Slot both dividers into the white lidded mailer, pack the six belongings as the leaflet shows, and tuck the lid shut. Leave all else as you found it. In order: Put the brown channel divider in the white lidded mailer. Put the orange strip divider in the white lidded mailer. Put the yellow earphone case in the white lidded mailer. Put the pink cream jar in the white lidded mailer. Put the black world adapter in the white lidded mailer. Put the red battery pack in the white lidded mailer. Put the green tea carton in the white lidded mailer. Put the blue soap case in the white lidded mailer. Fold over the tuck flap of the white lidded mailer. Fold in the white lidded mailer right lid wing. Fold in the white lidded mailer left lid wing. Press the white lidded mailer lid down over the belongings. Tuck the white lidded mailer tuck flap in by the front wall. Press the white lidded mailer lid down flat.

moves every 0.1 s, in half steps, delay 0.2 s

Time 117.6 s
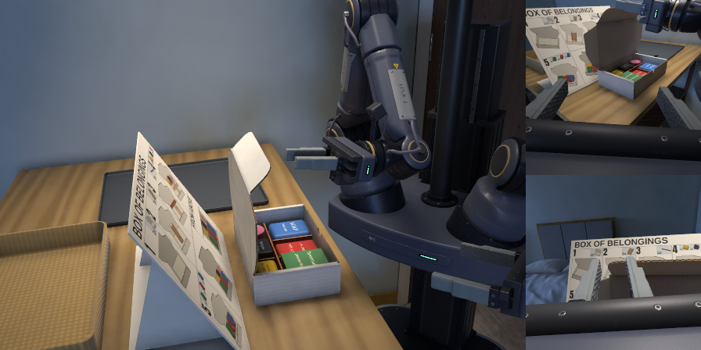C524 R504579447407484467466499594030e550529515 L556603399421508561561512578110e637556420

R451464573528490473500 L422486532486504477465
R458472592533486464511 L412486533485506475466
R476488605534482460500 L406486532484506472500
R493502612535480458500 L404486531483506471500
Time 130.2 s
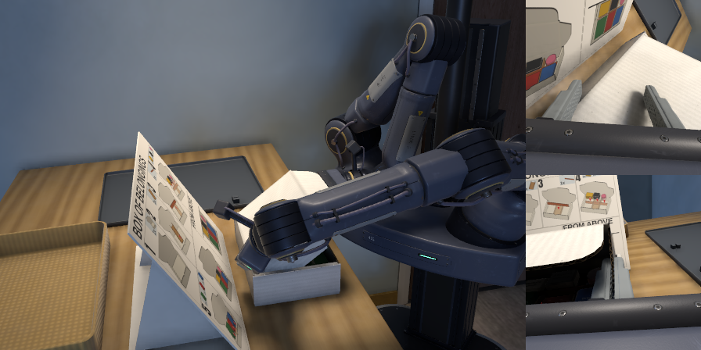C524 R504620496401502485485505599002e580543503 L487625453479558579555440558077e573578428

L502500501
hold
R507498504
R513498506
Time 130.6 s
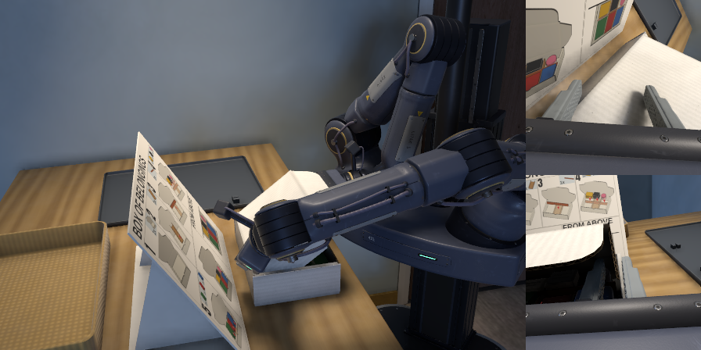C524 R504621496401502485485505599020e580543503 L487625453479558579555441558076e574577428

R526498507
R541498509
R559496510
R569494509500498500500
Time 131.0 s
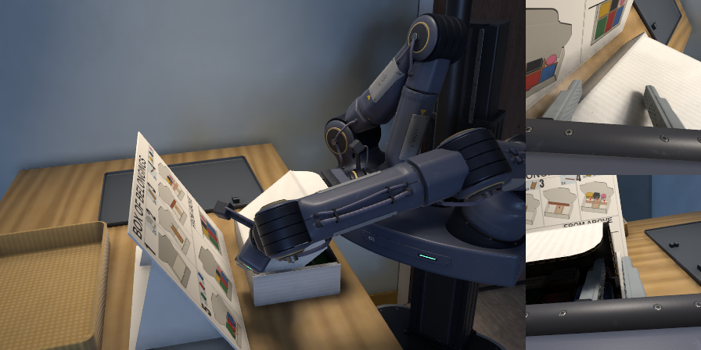C524 R507620497401502485485506599020e581543505 L487625453479558579555441558076e574577428

R574488498501496498500
R568480480501492498500
R557470460504486498480
R542462439504480498500
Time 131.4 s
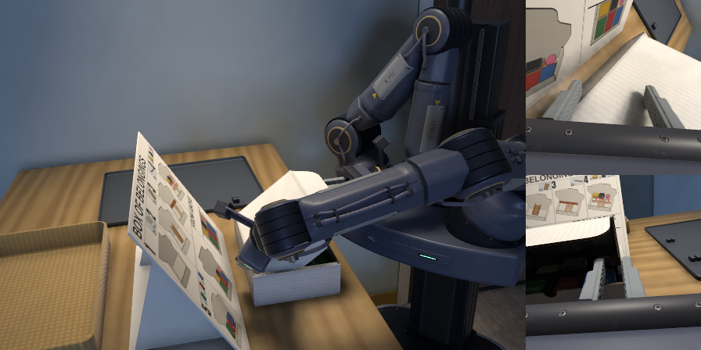C524 R521619497402503483483505598020e587540513 L487625453479558579555441558076e574577428

R529452424505474496500
R524448414505472496500
R518450420507472497500
R515456429505476499500
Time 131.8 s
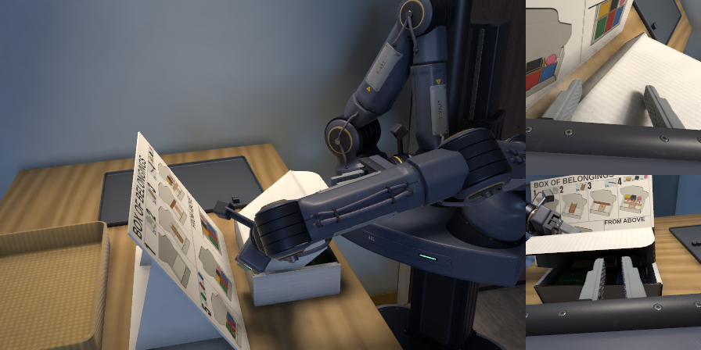C524 R529610484405507468469503595015e580533523 L487625453479558579555441558076e574578428

R512466446504480498500
R509476461501486498500
R505486480501492498500
hold
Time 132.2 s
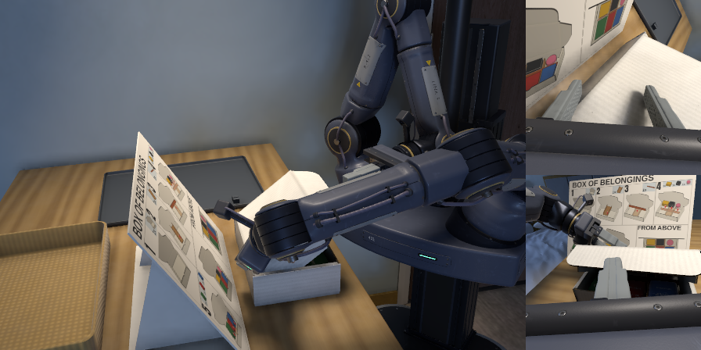C524 R532603471411510455455500589000e570527529 L487625453479558579555441558077e574578428

hold
R502500501
hold
R497500501
R491502499
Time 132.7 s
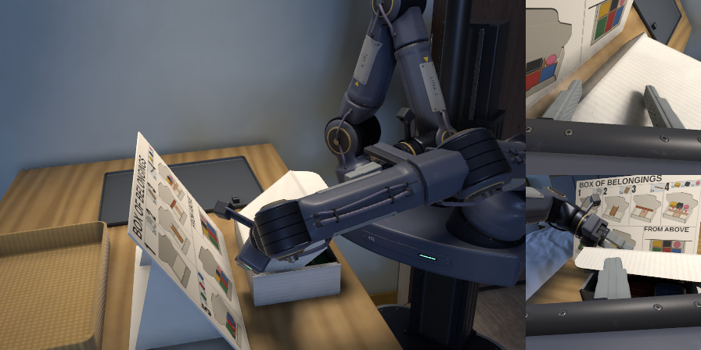C524 R533601469412511453453500588000e568526530 L487625453479558579555441558076e574577428

R480506498
R470512496 L503498502
R467516496
R472520497e508510479
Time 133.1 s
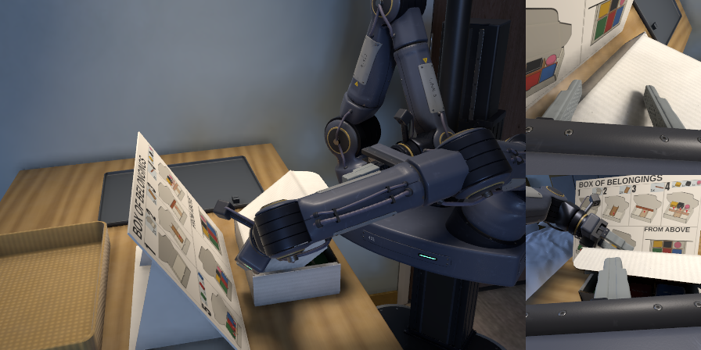C524 R531602468412511453453500588000e567527529 L487625453479558579555441558077e574577428

R480526498e516514474 L504500500
R491528499 L504500500499500502500
R493530500 L504500500498500503500
R495530501 L503500502499500506500
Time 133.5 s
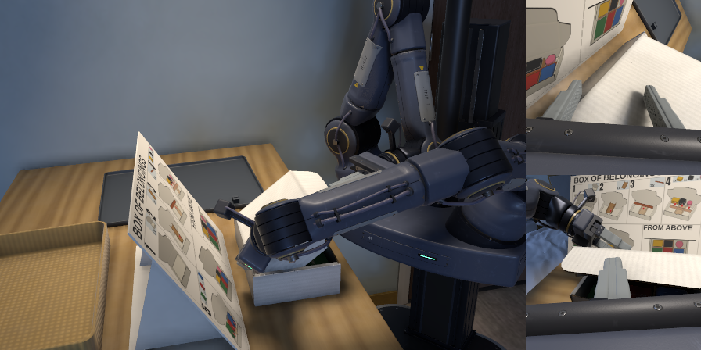C524 R525606467412511453453500588000e568528524 L487625453479558579555441558077e574577428

R493530500 L505500503498500508500
R491530499 L505498503498500508500
R488526500 L503498502499500506500
R487524499 L503498502499500506500
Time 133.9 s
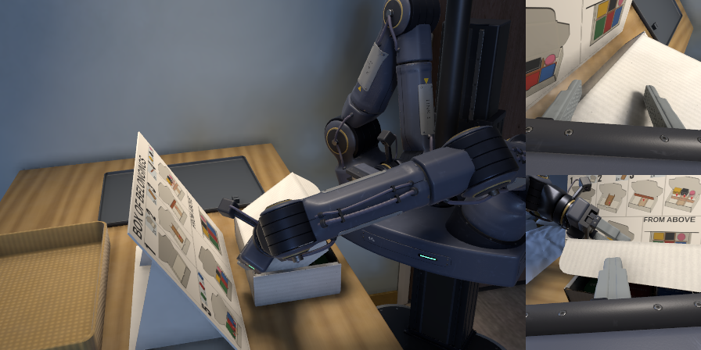C524 R523613467413510453452500588000e572532518 L488625453476558578558444559077e576576427

R484522500 L503500502499500506500
R482520499500500500500 L503500502498500508500
R484518500 L503500502499500509500
R487518499 L503500502498500511500
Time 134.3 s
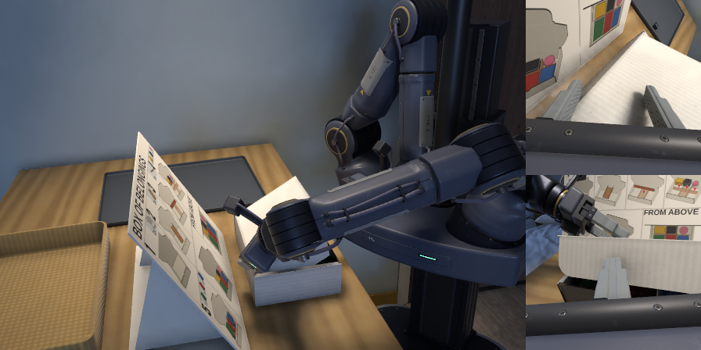C524 R521618466413510453452500588000e574535512 L488626453474558577561448560077e578575426

R491518499 L503500502497500512500
R495518501 L503500502497500512500
R497518501 L503500502499500513500
R497518501 L503500502498500515500
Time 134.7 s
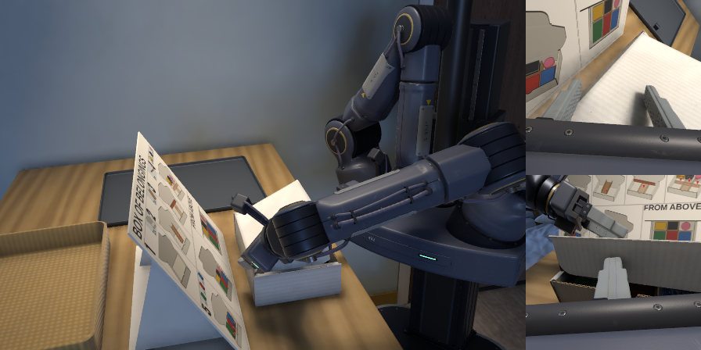C524 R519621466413510452452500588000e575539507 L488626453469556577565454560077e581574424

R499516502 L503502502497500512500
R499512502 L503500502498500508500
R497506501
L502500501500498500500
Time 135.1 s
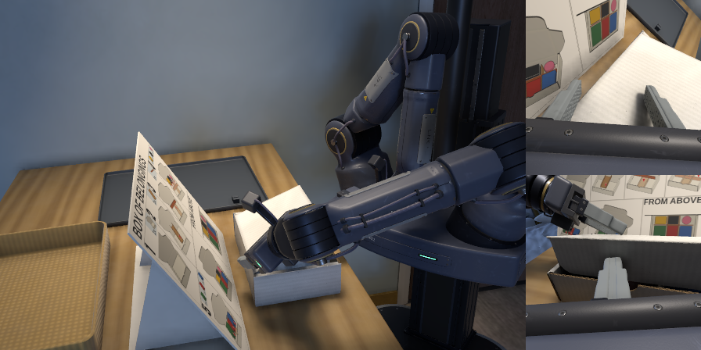C524 R519625466413510453452500588000e577542504 L489626453464554576569461561077e584574422

hold
hold
R502500501 L502500501500500500500
R510498503 L502500501499498502500
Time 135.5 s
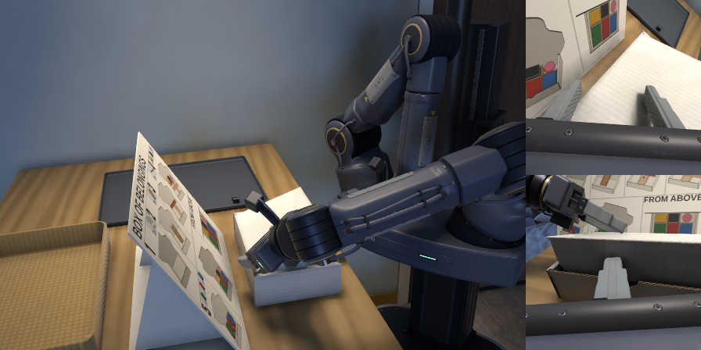C524 R519626466413510453452500588000e577543503 L489627453462554575570463561077e585573421

R516494505 L500502500499498506500
R522488506 L501502498497498512500
R523482505 L500504500496498519500
R519478504 L503508502494500522500
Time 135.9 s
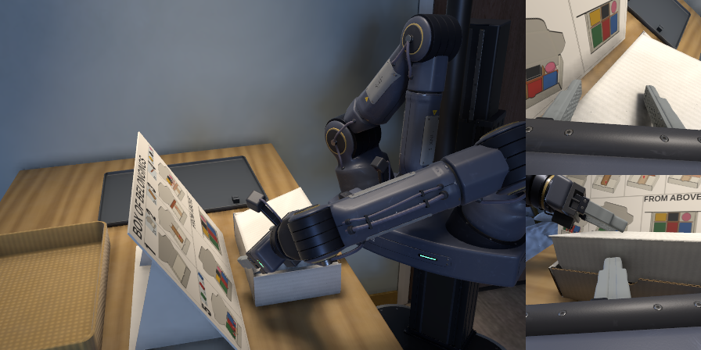C524 R521626466412510453453500588000e578542504 L489626453461553575570465562077e586573421

R512474503 L502512501493500524500e525518478
R508470502 L502510501494500525500
R505472503 L502508501494500525500
R505478503 L501506503494500522500
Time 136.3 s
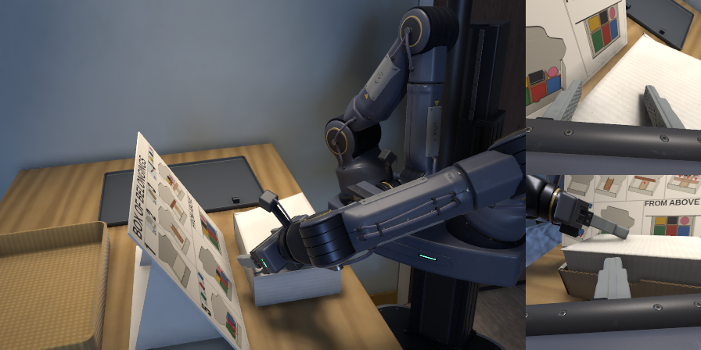C524 R525622467413511453452500588000e577539509 L489627453453549573574476563077e591575417

R503486502 L499506502494500517500
L499506502495500516500
L500506500495500511500
L500504500496500507500
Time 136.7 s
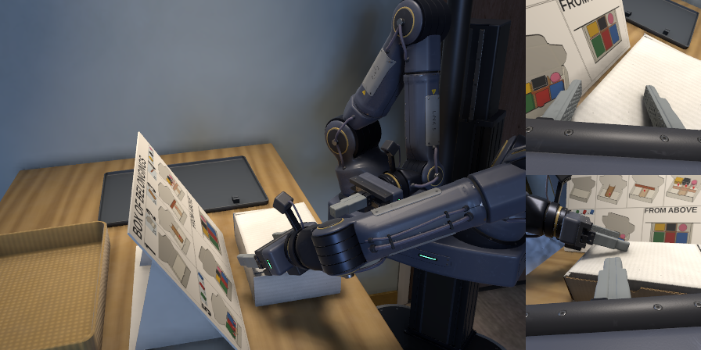C524 R526617467413511453452500588000e575535513 L489628453446543572576489564077e595578414

hold
hold
hold
hold
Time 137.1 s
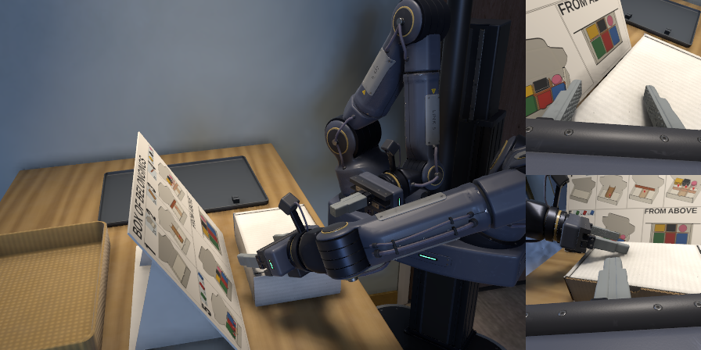C524 R526617467413511453452500588000e575535514 L489628453444541572577494564077e596579413

R498500503
hold
R498500503
hold
hold
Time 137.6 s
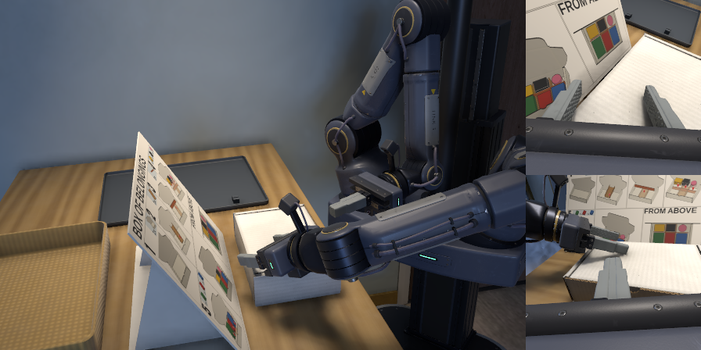C524 R525617467413511453452500588000e575535513 L489628453444541572577494564077e596579413

R501494503500500500510 L503496499
R501490503500500500537 L506488494
R501482503 L511470486499500502500
R501474503500500500540 L519452476
R503466502500500500540 L528436465
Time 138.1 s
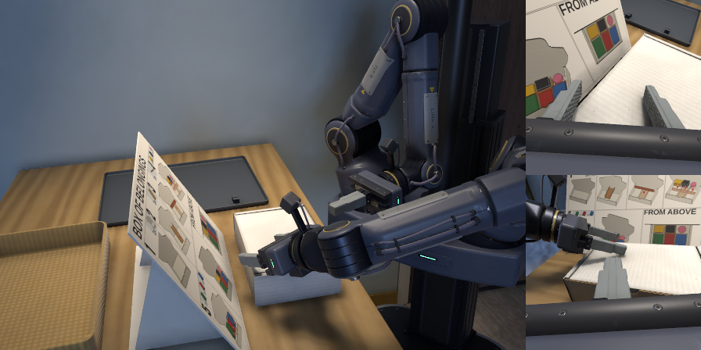C524 R525616467413511453452500588000e574534514 L490627452444542572577495564076e597579413

R503462502500500500540 L535428458
R503462502 L535430458
R502468504 L532438463
R502476504 L524454472
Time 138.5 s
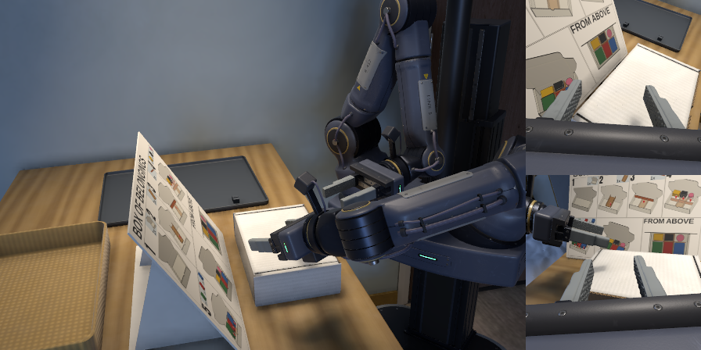C524 R526609467413511453452500588056e570530521 L496614444443541571577495564076e603572413

R503484502 L515472483
R502490501 L507486492
hold
L501498503
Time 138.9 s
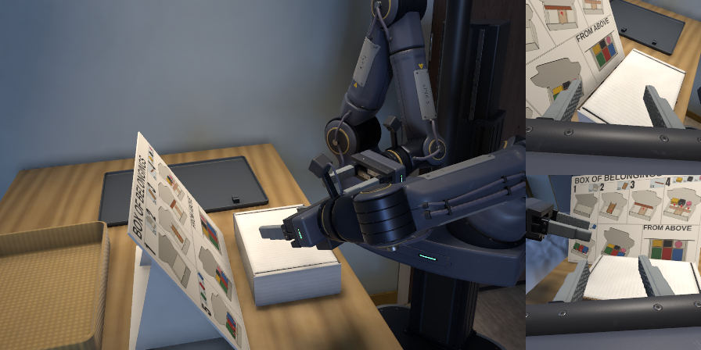C524 R526605468413511453452500588060e566527526 L500606439444541572577495564076e608567414

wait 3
L498500503
hold
L498500503
hold
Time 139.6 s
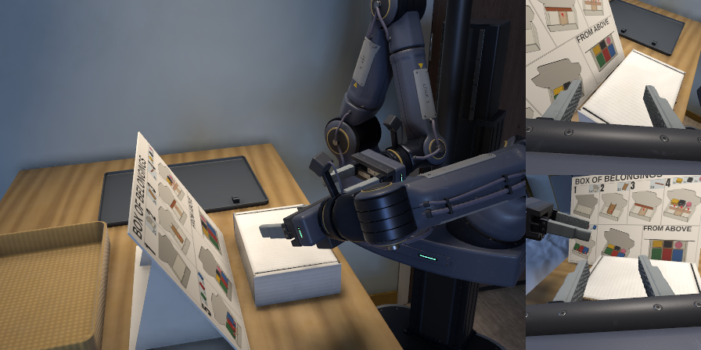C524 R526605468413511453452500588060e566527526 L500606439444541572577495564076e608567414

hold
hold
hold
hold
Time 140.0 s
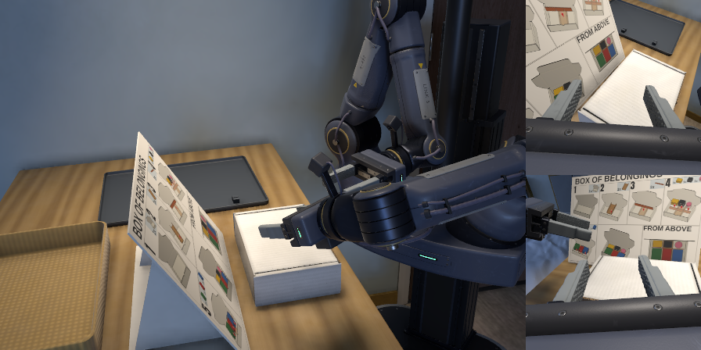C524 R526605468413511453452500588060e566527526 L500606439444541572577495564076e608567415

hold
hold
hold
hold
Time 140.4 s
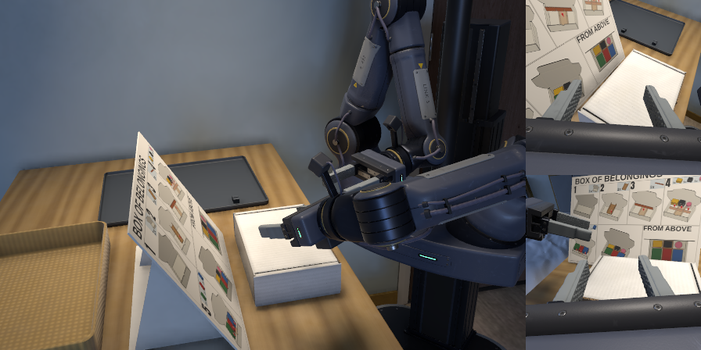C524 R526605468413511453452500588060e566527526 L500606439444541572577495564076e608567415

done
